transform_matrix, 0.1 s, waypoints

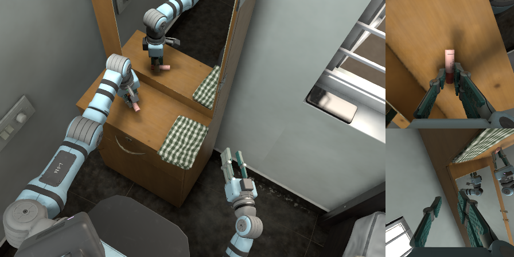R 524 -116 112, 78 61 -14, -53 76 36, 36. L 568 309 22, 8 -4 -100, -86 50 -9, 17. Camera 72 -158 1226, 38 16 -91, 50 -87 5
right matrix: -0.330 -0.534 0.778 0.524 0.209 0.763 0.612 -0.116 -0.920 0.365 -0.141 0.112; gripper: 0.036
left matrix: -0.504 -0.860 0.077 0.568 -0.864 0.502 -0.043 0.309 -0.001 -0.088 -0.996 0.022; gripper: 0.017

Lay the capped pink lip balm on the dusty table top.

right matrix: -0.327 -0.538 0.777 0.525 0.209 0.760 0.615 -0.116 -0.921 0.364 -0.136 0.112
left matrix: -0.504 -0.860 0.076 0.567 -0.864 0.502 -0.044 0.309 0.000 -0.088 -0.996 0.023; gripper: 0.036
